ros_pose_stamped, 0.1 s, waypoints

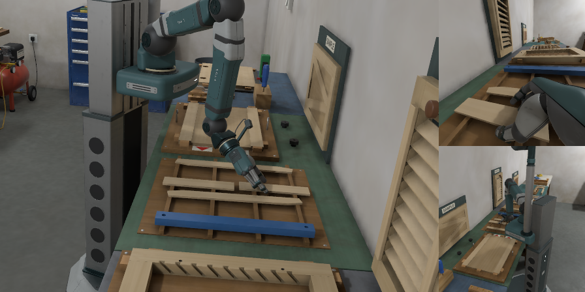R 518 -184 13, 68 25 -69, 34 -94 0, 34, tips 15 13 124, 15 81 125, 6 43 74. Base. Camera 812 -1458 643, -31 88 -37, 93 36 8
pose: {position: {x: 0.5180, y: -0.1842, z: 0.0126}, orientation: {x: -0.905, y: -0.158, z: -0.389, w: 0.069}}
gripper: {position: 0.0339}
thumb: {thumb_x: 0.0147, thumb_y: 0.0131, thumb_z: 0.1241}
index: {index_x: 0.0149, index_y: 0.0806, index_z: 0.1251}
middle: {middle_x: 0.0063, middle_y: 0.0434, middle_z: 0.0739}
base: {forward: 0.0000, left: 0.0000, turn_left: 0.000}

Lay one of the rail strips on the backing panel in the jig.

pose: {position: {x: 0.5173, y: -0.1848, z: 0.0053}, orientation: {x: -0.906, y: -0.159, z: -0.386, w: 0.068}}
gripper: {position: 0.0342}
thumb: {thumb_x: 0.0147, thumb_y: 0.0128, thumb_z: 0.1241}
index: {index_x: 0.0149, index_y: 0.0808, index_z: 0.1252}
middle: {middle_x: 0.0063, middle_y: 0.0434, middle_z: 0.0728}
base: {forward: 0.0002, left: 0.0000, turn_left: 0.000}
